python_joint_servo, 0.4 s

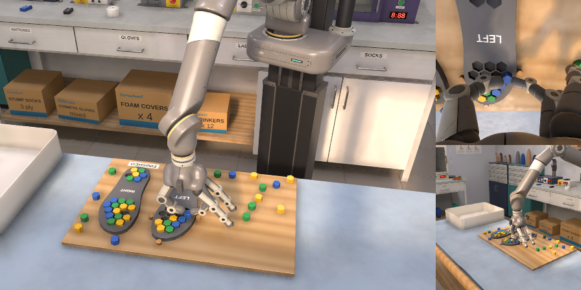R joints 1 61 2 85 -10 41 -123, 668 19 43, -1 4 -100, -37 93 4, 13, tips 0 -21 158, 30 116 164, 0 15 160, -30 116 164. Torso joints 881. Base. Camera 1385 535 862, -71 -42 -56, -52 86 1
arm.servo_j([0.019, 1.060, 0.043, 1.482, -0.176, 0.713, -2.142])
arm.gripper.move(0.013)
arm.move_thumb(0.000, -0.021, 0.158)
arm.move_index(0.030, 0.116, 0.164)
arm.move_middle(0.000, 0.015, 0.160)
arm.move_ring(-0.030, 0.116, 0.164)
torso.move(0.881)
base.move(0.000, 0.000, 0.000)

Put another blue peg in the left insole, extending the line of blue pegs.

arm.servo_j([0.019, 1.062, 0.044, 1.481, -0.177, 0.711, -2.142])
arm.gripper.move(0.010)
arm.move_thumb(0.000, -0.019, 0.157)
arm.move_index(0.030, 0.115, 0.164)
arm.move_middle(0.000, 0.014, 0.160)
